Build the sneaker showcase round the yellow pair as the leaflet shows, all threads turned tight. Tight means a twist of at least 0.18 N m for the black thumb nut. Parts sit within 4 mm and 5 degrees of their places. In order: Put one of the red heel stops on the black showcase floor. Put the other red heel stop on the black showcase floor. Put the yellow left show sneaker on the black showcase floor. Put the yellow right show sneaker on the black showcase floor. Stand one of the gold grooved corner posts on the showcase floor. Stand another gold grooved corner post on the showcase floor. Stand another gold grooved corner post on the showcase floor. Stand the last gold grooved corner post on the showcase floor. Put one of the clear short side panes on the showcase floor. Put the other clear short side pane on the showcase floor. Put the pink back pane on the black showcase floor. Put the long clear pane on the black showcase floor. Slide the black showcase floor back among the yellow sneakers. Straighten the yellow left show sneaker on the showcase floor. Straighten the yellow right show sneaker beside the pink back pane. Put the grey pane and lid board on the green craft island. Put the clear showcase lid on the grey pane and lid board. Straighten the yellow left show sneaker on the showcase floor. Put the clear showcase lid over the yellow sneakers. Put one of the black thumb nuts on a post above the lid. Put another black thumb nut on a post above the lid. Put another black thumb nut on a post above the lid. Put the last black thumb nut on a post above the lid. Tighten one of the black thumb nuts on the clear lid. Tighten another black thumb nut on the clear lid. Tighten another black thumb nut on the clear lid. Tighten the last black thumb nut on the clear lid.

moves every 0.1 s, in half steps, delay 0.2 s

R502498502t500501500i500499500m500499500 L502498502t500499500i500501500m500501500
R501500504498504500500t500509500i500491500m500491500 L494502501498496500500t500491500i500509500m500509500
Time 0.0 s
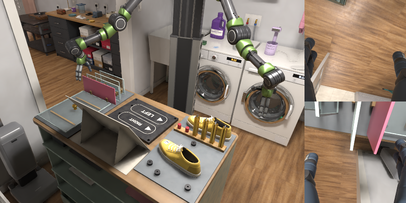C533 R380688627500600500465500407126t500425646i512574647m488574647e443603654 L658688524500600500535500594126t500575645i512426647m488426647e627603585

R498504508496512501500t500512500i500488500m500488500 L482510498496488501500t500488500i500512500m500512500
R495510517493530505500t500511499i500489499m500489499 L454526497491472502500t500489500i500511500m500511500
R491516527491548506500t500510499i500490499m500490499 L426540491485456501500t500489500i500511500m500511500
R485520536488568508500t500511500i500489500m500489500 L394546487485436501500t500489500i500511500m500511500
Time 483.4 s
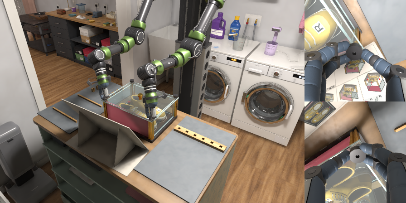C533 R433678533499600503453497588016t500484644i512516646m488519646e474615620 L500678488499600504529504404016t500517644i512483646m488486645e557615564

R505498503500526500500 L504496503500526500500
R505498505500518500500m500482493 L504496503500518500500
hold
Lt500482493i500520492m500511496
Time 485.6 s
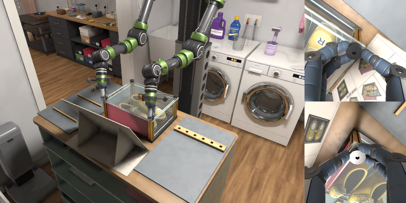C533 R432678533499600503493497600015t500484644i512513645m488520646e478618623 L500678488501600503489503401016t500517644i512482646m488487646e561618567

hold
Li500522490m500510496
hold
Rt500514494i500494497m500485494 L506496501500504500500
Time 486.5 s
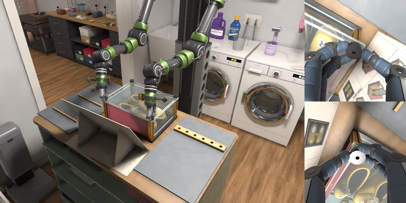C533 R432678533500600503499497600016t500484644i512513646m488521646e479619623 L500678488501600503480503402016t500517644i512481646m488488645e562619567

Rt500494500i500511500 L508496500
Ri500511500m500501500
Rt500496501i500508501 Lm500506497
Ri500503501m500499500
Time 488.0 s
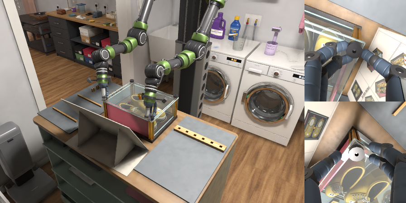C533 R434677533499600506486494599046t500468646i512531647m488531647e478617622 L499677488501600503467503406016t500518644i512480647m488489646e563619568

R510494502512364511500 L508494500502496500500t500508500i500493499m500487500
R509494504508362512500 L508494500504476499500t500516501i500486500m500477500
R507494505506362511500 L508492500506452499500t500513501i500489500m500475499
R505496507502362509500 L504494501511418498500m500487500
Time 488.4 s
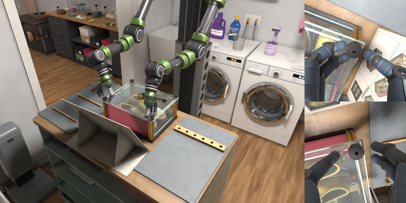C533 R434676534485599509418483554053t500465645i512534647m488534646e473610613 L500677488501600503468504405030t500524645i512475647m488480646e563619567

R502496509501362504500 L504496501514392501500m500497500
R500496508500362502500 L504494501516376503500m500502501
R498498508502362500500 L506494501515370505500
R498498508500362500500 L508494502513368507500m500502500
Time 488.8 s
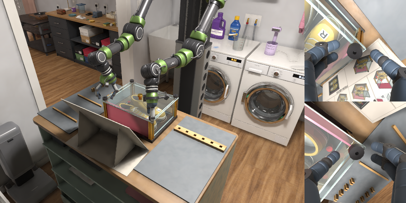C533 R434676534478597494406477474053t500465645i512534647m488534646e472606608 L501676488497599511519511403054t500535646i512466647m488463646e559615564

R499496506500362500500 L507496504511368508500m500501500
R499496506500362500500 L507496505507368507500
R499496506502362500500 L507496507503368505500
R497498504502362500500 L504496509502368502500
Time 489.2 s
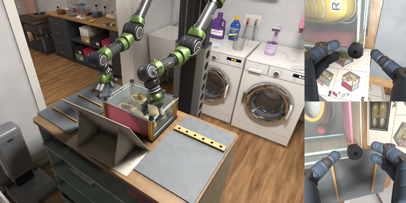C533 R434676535490597479458477412053t500465645i512534647m488534646e473604607 L501676488483598511583520448053t500535646i512466647m488465646e554608557

R495498503502362500500 L502496509500368502500
R496496501502360502500 L500498508500368500500
R498492500502360502500 L500498508500368500500
R498488500502362502500 L499498506500368500500
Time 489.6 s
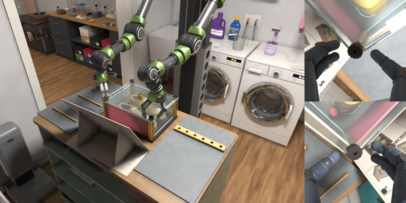C533 R433676535509597479538477410053t500465645i512534647m488534646e474605607 L501676489478597494594523524053t500535646i512466647m488465646e553605554

R498482498501362504500 L499498506500368500500
R500478498501362504500 L499496506502368500500
R502476498501362504500 L497496505502368500500
R503474496499362504500 L497496504502368500500
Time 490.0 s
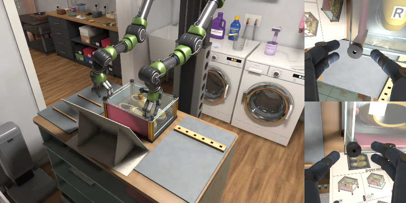C533 R433674534520598493593479470053t500465645i512534647m488534646e477608610 L501676489489597480547523585053t500535646i512466647m488465646e553604552

R502478498497366504500 L496498501502368500500
R502482498497380505500 L498494502502368500500
R502486500497404505500 L498490500502368502500
R502490500497440504500 L498486500502368502500
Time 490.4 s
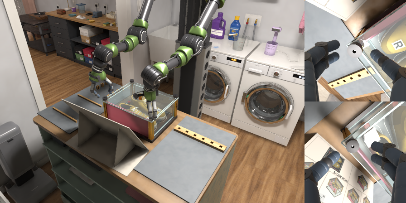C533 R433670533517598510585480550053t500465645i512534647m488534646e478612614 L500675489507597479470522593053t500535646i512466647m488465646e555605552

L498480498502368502500
L500478498501368504500
L500476498499368504500
L502478498499368504500
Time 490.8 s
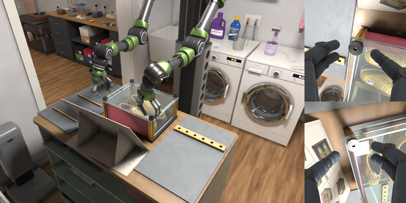C533 R433668533511599513563483576053t500465645i512534647m488534646e479614616 L500673489518598489417521551053t500535646i512466647m488465646e558609554

L500478498499372504500
L502484498499386504500
L500488498497408504500
L502492500497442504500
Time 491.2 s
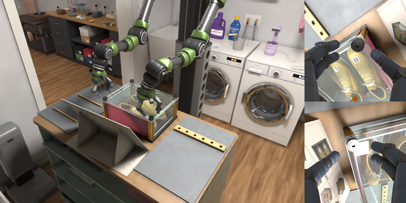C533 R433669533511598513563483576053t500465645i512534647m488534646e479614616 L500669488518598507408519466053t500535646i512466647m488465646e560613558

hold
L501498504
hold
hold
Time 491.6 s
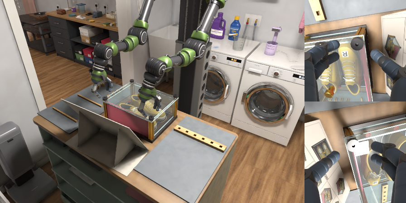C533 R433669533511598513563483576053t500465645i512534647m488534646e479614616 L500668488513599511424517437053t500535646i512466647m488465646e561614560

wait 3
R499500504 L500500502
hold
hold
R502498502
hold
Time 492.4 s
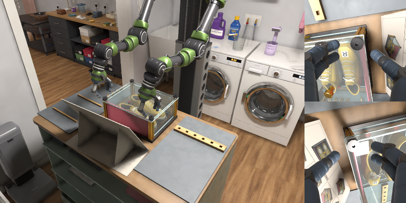C533 R433669533511598513563483576053t500465645i512534647m488534646e479614616 L499669488513599511424517437053t500535646i512466647m488465646e560614560

hold
B497500500
B488500500
B475500500
B463500500
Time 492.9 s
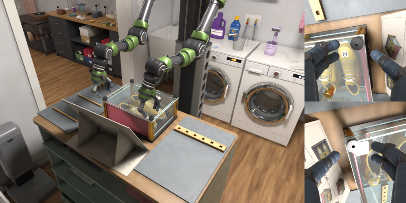C533 R433669534511598514563483576053t500465645i512534647m488534646e479614616 L500669488513598511424517437053t500535646i512466647m488465646e561614560

R507490514498498500500 B452500500
B444500501
B439501501
B437501500
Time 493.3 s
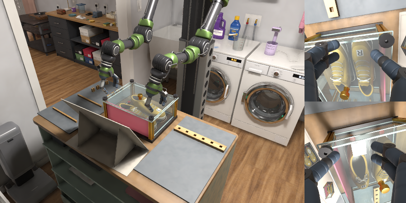C533 R443669548511598514562482576053t500465645i512534647m488534646e488615629 L510669503513598511424517437053t500535646i512466647m488465646e570615573

B438500500
R499502496 B442500501
B448501501
B456501500
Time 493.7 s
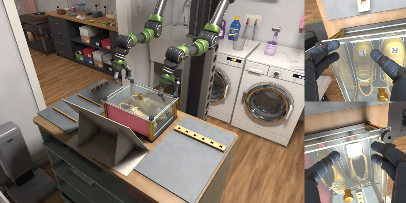C533 R457668569511598513562483576053t500465645i512534647m488534646e503614651 L524668523513599511424517437053t500535646i512466647m488465646e585614595

B467500500
B479500500
hold
hold
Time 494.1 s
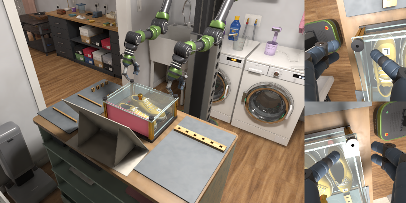C533 R470668586511599513562483577053t500465645i512534647m488534646e514614667 L536668540513599511424517437053t500535646i512466647m488465646e596614611

hold
hold
hold
hold
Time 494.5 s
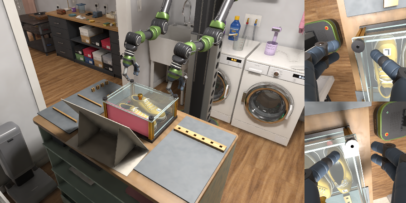C533 R469669585512598514562482576053t500465645i512534647m488534646e515614668 L535669539513598511424518437053t500535646i512466647m488465646e597614612

hold
hold
hold
hold
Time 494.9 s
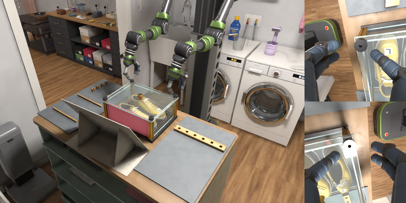C533 R470668586511599513562483577053t500465645i512534647m488534646e515614669 L537668541513599511424517437053t500535646i512466647m488465646e597614613

hold
hold
R497512504t500504500i500496500m500496500 L500512502t500496500i500504500m500504500
R492528500500502502500t500512500i500488500m500488500 L495528497t500488500i500512500m500512500
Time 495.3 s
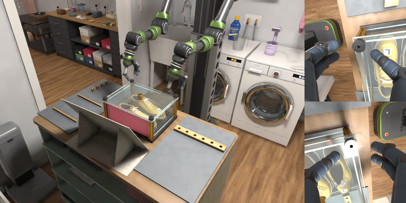C533 R469669585511598513562482577053t500465645i512534647m488534646e515614668 L536669540513598511424517437053t500535646i512466647m488465646e597614613

R490540498t500512500i500488500 L495540497500502500500t500488500i500512500m500512500
R494542499t500512500i500487500m500488500 L496542497t500488500i500513500m500512500
R498530500t500502500i500499500m500499500 L500530500t500499500i500501500m500501500
Rt500505499i500496499m500497499 Lt500495499i500504499m500503499
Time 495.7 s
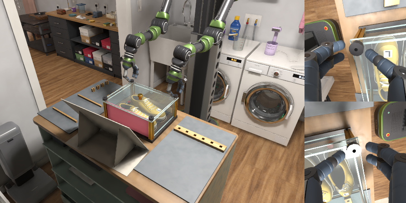C533 R468674585511598513563483576032t500476646i512524647m488524646e514613668 L535674539513598511424517437032t500524646i512476647m488476647e596613612

Rt500504500i500496500m500497500 Lt500496500i500504500m500503500
Rt500505500i500495500m500496500 Lt500495500i500505500m500505500
Ri500501500m500496501 Lt500499500i500501500
Rt500501499i500498499m500499500 Lt500498499i500502499m500501500
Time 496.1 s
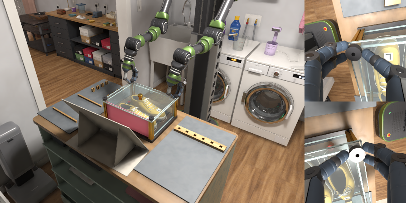C533 R468677585511599513563483576022t500481645i512520647m488520646e514613668 L535677539513598511424517438022t500519646i512481647m488480646e596613612

Rt500506498i500495498m500497499 Lt500494498i500505498m500502499
R502498502500504500500t500508497i500492498m500496498 L500498502500502500500t500490496i500508497m500505498
R501498504500522500500 L500496502500522500500t500489496i500509497m500507497
R501496504500546500500m500495498 L499496504500546500500
R499496506500578500500 L501496506500578500500
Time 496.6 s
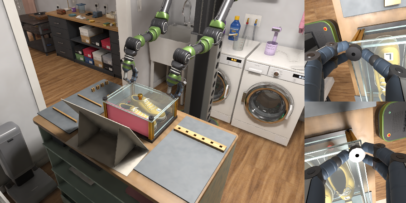C533 R468677585511599513563483576019t500482645i512519647m488518646e514613668 L535677539513598511424517438020t500518645i512482646m488482646e596613612

R499496506500604500500 L500496508500604500500t500492497i500507498m500505498
R498496508500620500500 L500496508500620502500t500494498i500506498m500504499
R500498508500626500500 L502496509500626502500
R502496509500628502500 L502496509500628502500
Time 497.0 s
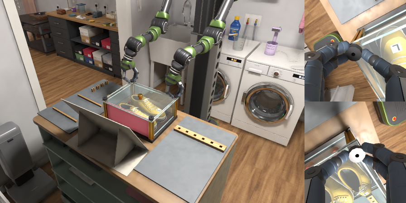C533 R468677585516598508588482544019t500482645i512518647m488518646e514612666 L535677540517598505405518473019t500517645i512482646m488482646e596612610

R503496507500628502500 L503496507500628500500t500493498
R503496507502626502500 L505496507502628500500t500492497
R503496507500626500500 L505496507502626500500i500507498m500505498
R505496507500626500500 L507496505502626500500t500493498i500506499m500504499
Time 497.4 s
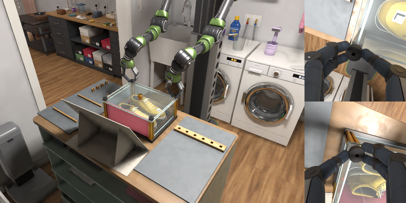C533 R468677586517598496596482479019t500482645i512518647m488518646e514608662 L535677540516598492410518539019t500518645i512482646m488482646e594608606

R507496507500628500500t500508498i500493498 L507496505500626500500t500492497i500506498m500505498
R507496505502626500500 L507496504500628500500t500493498m500504499
R507496504502626500500t500509497m500494498 L507496504500628500500t500491498i500507498m500505499
R507496504500626500500t500507497m500495498 L508496502502628500500t500491497
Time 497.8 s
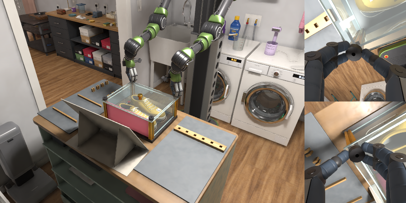C533 R468677587508598484545482413019t500482645i512518647m488518646e510602657 L535677541505598483473518595019t500518645i512483647m488482646e590601601

R507496504500628500500i500494498m500496499 L508496502502626498500t500490496m500506498
R506496501500628500500m500495499 L508496502500626498500i500508497
R506496501500626498500t500507498m500496499 L508496500500626500500
R506496499498626500500 L506496499500628500500
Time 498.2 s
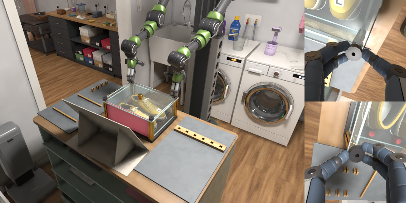C533 R469677586494598483471482406019t500482645i512518647m488518646e507597654 L536677540491599485547517586018t500518645i512483647m488482646e586596599

R506496499498626500500 L506496499500628500500t500492497
R504496499500628500500t500508497i500493498m500495498 L504496499498628500500t500491497
R504496499500628498500 L504496499498628500500
R502496498500628500500 L502496498498628500500
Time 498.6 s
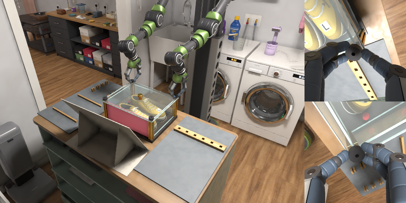C533 R469677586484598492413482454019t500482645i512518647m488518646e505599656 L536677540483598496594518528018t500517645i512483646m488482646e585597601

R502496498498626500500 L502496498498626500500i500507498
R500496498498626500500 L500496498498626500500
R500496500498626500500 L500496500500626500500i500508497
R500496500500626500500 L498496500500628500500t500494498i500506498m500504499
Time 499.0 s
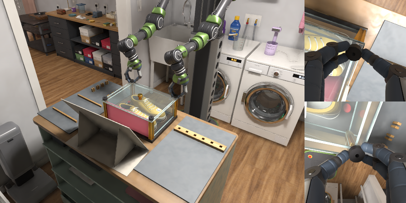C533 R469677585483598504404482520019t500482645i512518647m488518646e507604661 L536677539484598507591518461018t500517645i512483646m488482646e587604607

R498496500500626502500 L498496502498628500500
R498496502500628502500 L498496502498628502500
R498496502498624502500 L497496504498624502500
R498496502498610500500 L500496502500608502500
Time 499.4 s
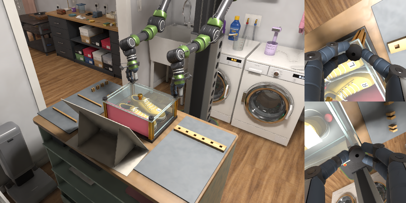C533 R469677585492598516453482587019t500482645i512518647m488518646e510610666 L536677539495598517528518406019t500518645i512483646m488482646e591610611

R500496502498588500500 L500496502498588500500
R500496502500554500500 L500496502498556500500
R502496502500526502500
hold
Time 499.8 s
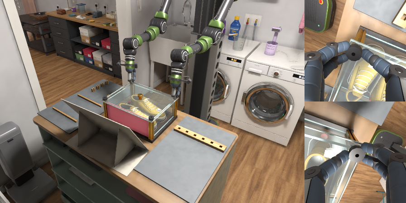C533 R468677585504598517519483597019t500482645i512518647m488518646e513613668 L535677539507598516462517409019t500518645i512483646m488482646e595613612

hold
hold
hold
hold
R504494503 L504494503
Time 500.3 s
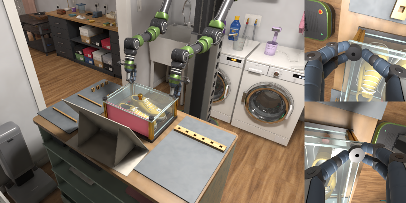C533 R468677585505599516530483594019t500482645i512518647m488518646e513613668 L535677539509599514451517414019t500518645i512482646m488482646e595613613

hold
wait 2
R504490501500476500500t500504499i500497499m500498499 L504490501502478500500t500497499i500503499m500502499
R506488501502450498500t500501500i500499500m500500501 L506488501502450500500t500499500i500501500m500501500
R508488502504414499500t500499500i500501500m500502500 L506488501504414499500t500501500i500498500m500498500
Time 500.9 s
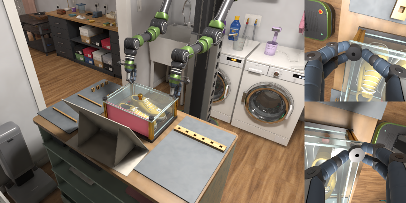C533 R468677585505599516530483594019t500482645i512518647m488518646e513613668 L535677539509599514452517414019t500518645i512483646m488482646e595613613

R507492504504388501500t500497500i500503500m500503500 L508492502504388499500t500502500i500497500m500497500
R507494504502372500500t500496499i500504499m500504499 L508494502504372499500t500503500i500496500m500496500
R507498505502366500500t500495500i500505500m500504500 L509498504502364500500t500505500i500495500m500496500
R505498503502364500500t500495500 L507498504502364500500m500497500
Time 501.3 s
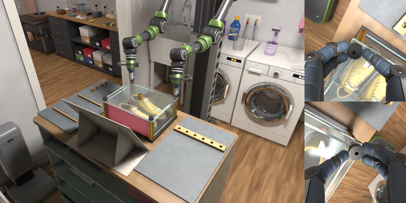C533 R469675585497598519486481597022t500480645i512520647m488520646e512611667 L536675539501598519493519402023t500520645i512481647m488480646e593611611

R505498505502364500500i500502500 L507500505502364500500m500498500
R505498505502364500500 L505498505502364500500
R507498507500364500500m500501500 L505498507500364500500
R504496509500364500500 L505496507500364500500
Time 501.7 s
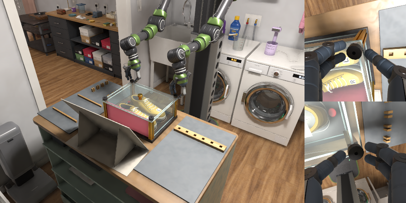C533 R469676585484598514426479563031t500475645i512524647m488523646e509607663 L537676539487598517560521423031t500525646i512477647m488477647e590607608

R502496511500366500500 L504496509500364500500
R500496508500366502500 L502496509500364500500
R500498508500366500500 L500498508500364500500
R498498508500364500500 L500498508500364500500
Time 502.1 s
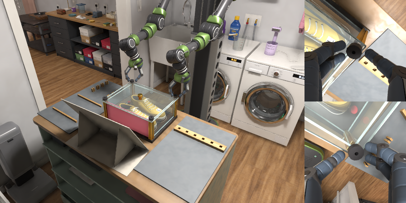C533 R469676586479598495405478477033t500474645i512525647m488524646e508604660 L537675540478597499597522503033t500525646i512476647m488476647e588604605

R497496505500364500500 L498496508502364500500
R497496505502364500500 L499496506502364500500
R499498504502364500500 L499496504502364500500
R497498504502364500500 L497498504502364500500
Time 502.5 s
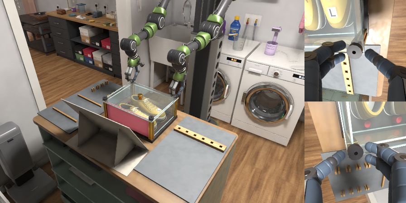C533 R469676586489597480453477415033t500474645i512525647m488524646e508602658 L536676541486597483563523575033t500525646i512476647m488476647e588602603

R497498504502364500500 L497498504502364500500
R496498501502364502500 L497498504502364500500
R498498502502364502500 L498498502502364500500
R498498500502364502500 L498498500502364502500
